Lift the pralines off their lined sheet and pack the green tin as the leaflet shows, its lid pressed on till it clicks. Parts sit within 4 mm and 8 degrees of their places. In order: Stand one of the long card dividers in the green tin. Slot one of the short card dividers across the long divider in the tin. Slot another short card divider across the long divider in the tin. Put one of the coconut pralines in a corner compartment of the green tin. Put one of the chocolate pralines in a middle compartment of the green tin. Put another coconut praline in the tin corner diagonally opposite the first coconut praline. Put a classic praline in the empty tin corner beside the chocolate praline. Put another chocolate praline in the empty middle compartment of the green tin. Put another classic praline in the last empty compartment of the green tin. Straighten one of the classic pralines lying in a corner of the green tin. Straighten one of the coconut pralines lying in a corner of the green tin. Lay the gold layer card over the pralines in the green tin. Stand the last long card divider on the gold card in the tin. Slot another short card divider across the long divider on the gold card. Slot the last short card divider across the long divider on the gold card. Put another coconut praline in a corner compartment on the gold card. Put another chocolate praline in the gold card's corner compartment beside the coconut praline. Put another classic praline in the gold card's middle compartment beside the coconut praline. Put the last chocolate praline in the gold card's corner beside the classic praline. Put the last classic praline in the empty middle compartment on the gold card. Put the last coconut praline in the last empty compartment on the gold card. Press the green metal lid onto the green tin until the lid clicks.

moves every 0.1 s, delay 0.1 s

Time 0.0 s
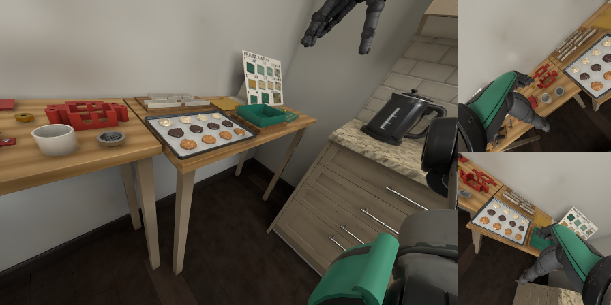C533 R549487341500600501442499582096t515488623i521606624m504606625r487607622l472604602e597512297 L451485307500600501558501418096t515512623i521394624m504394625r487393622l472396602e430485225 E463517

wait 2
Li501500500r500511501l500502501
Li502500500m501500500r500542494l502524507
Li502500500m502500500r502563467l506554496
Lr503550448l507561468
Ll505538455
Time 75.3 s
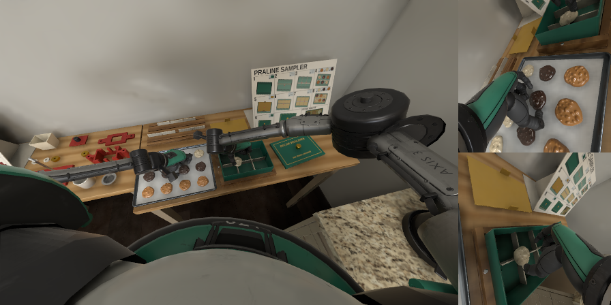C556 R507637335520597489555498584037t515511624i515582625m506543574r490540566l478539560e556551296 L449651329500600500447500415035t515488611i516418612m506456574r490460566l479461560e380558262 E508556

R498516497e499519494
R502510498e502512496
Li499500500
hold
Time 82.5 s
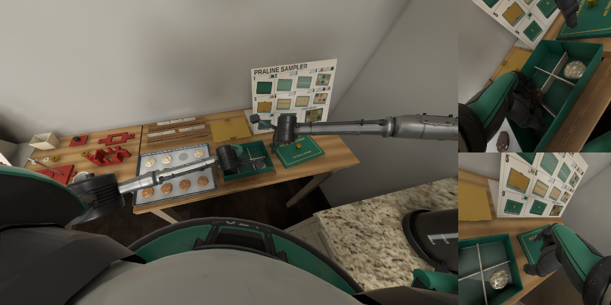C556 R548625344500600500553500585038t515510625i515583626m506543574r490540566l479539559e600539281 L506645334500600500476500403032t516485609i515421610m506456567r490459560l478459554e421590278 E508556

Lm500500505r500501503l501501503
hold
Lr500500502
L500494500r500500502l500500501
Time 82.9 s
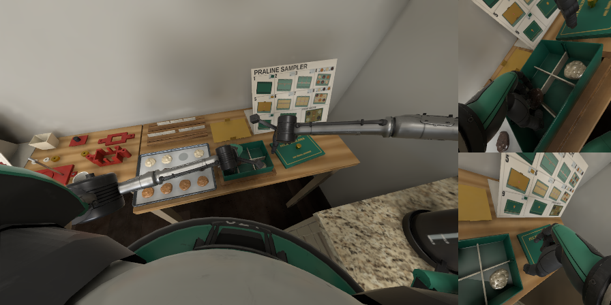C556 R548625344500600500553500585038t515510625i515583626m506543574r490540566l479539559e600539281 L506645334500600500476500403035t515487611i515418612m506457573r490460564l479461558e421590278 E508556

L500483500l500500501
L494473501r500499501e490491506
L482468502500502500500
R493501499501500501500 L468473503500504500500
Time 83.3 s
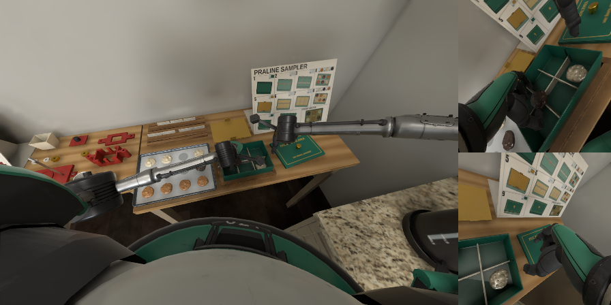C556 R548625344500600500553500585038t515510625i515583626m506543574r490540566l479539559e600539281 L505639334500600500476500403035t515487611i515418612m506457574r490460566l479461559e419588279 E508556

R482503496503500504500 L456487504500505500500
R470505492505500507500 L449497504500506500500
R459508488506500509500e489513506 L447500504499506500500
R454509487507500511500e485515508 L447500504499506500500
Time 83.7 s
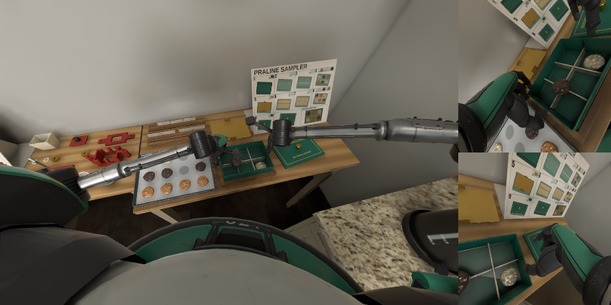C556 R540627342494600504553500585038t515510625i515583626m506543574r490540566l479539559e598542282 L488632336500600501469501405035t515487611i515418612m506457574r490460566l479461559e402580276 E508556

R453509487508500511500e484518507 L447500505500506500500
R459508488507500510500e484519505 L448500505500506500500
R468505491506500508500e487514504 L448500505500505500500
R481503495503500505500 L448503505500505500500
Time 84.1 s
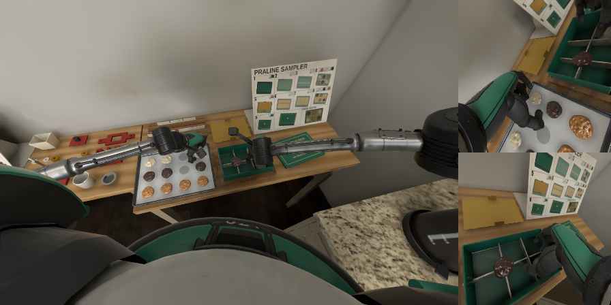C556 R521630337479597515553499585038t515510625i515583626m506543574r490540566l479539559e591549285 L465632338500600501460500408035t515487611i515418612m506457574r490460566l479461559e386565269 E508556

R493502498501500502500 L449509504499506499500
L452514505499506499500
L456521504500506500500
R500500500 L463522503500505500500
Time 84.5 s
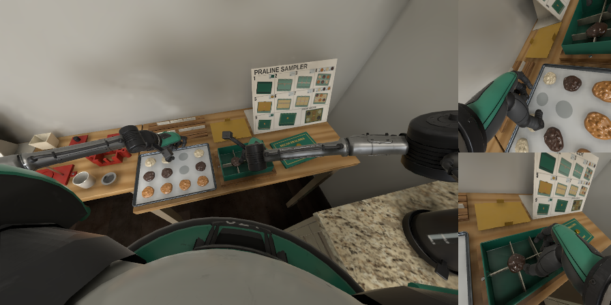C556 R515631336475595518553498585038t515510625i515583626m506543574r490540566l479539559e589551286 L441637340500600500451500413035t515487611i515418612m506457574r490460566l479461559e377550263 E508556

L473518503500503500500
L484511502
hold
hold
